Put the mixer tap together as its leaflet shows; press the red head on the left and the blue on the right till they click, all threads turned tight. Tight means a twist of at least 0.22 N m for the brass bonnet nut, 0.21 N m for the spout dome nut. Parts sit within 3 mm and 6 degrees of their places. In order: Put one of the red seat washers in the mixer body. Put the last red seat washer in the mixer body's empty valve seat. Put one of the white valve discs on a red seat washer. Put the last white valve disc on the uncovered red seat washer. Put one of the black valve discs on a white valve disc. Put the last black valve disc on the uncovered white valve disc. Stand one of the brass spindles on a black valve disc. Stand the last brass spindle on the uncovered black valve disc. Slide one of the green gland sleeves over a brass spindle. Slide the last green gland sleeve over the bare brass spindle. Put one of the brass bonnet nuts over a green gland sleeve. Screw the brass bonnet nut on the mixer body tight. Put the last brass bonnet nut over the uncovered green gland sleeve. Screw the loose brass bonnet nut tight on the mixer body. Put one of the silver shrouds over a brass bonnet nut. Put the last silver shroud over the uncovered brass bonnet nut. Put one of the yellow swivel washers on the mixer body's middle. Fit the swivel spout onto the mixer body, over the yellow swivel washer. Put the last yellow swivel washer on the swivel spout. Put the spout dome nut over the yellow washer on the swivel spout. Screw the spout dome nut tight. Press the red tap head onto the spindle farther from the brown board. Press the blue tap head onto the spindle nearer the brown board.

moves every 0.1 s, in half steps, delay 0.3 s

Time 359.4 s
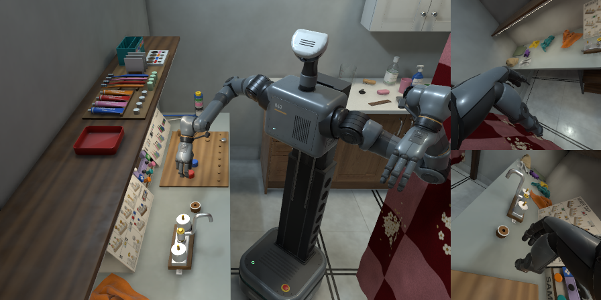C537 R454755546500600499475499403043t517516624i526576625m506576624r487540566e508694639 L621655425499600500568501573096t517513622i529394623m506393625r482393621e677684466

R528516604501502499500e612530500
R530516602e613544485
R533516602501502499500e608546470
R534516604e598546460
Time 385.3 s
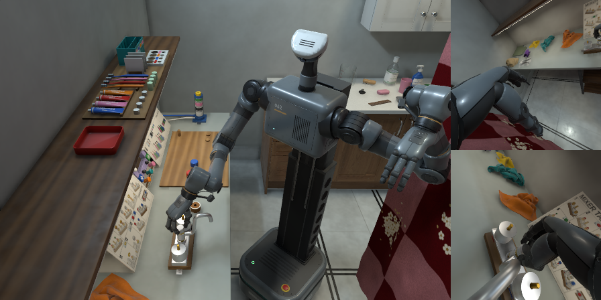C537 R455760462500600499422500437026t516525624i525567625m506568625r487542557e496729564 L620655425499600500568501573096t517513622i529394623m506393625r482393621e677684466

R500500506500400500500t500497500i500505500m500503499r500499504
R499500504500396500500t501498500r500498506
R497500503499396499500r500498506
R497500503499396499500r500499505
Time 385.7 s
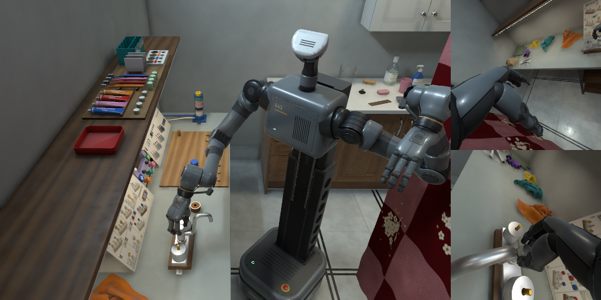C537 R455760462500600501454501411031t516523624i526569625m506571625r487542557e491726568 L621655425499600500568501573096t517513622i529394623m506393625r482393621e677684466

R497500503500396500500r500500504
R496498501500396500500t500503500i500495499m500497500
R496498501500396497500t500505500i499493499m500492500
R497498500500402497500t500505500m500495500
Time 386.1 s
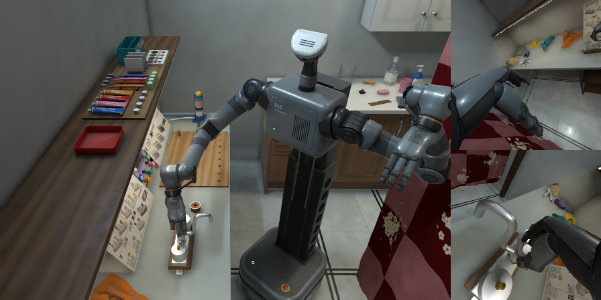C537 R455760463499600501538501407035t517521624i526573625m506573625r487540565e475712567 L621655425499600500568501573096t517513622i529394623m506393625r482393621e677684466

R500498500500436500500t500504500i500496500m500495500
R500498500500472500500t500502499i500499500m500498499
R501498501500488500500t500510497i500497499m500496498r500500498
R501498501500500500500t500514497i500496499m500495498r500500497
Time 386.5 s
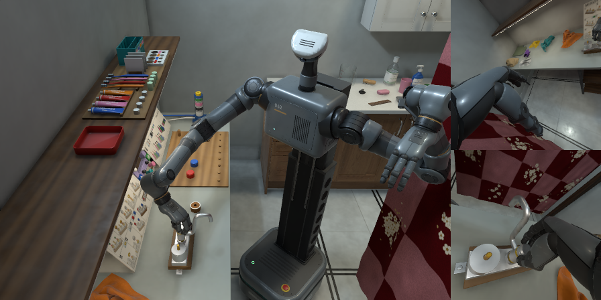C537 R454760463500600500586500449027t517524624i525567624m506568625r487540566e473702550 L621655425499600500568501573096t517513622i529394623m506393625r482393621e677684466

R500500500501540499500i500496499
R501500499501582499500t501515497i500495499m500494498r500500497
R503498500500602500500t501515496i500494499m500493498r500500497
R503498500499606501500t501517495i500493498m500492497e523550589
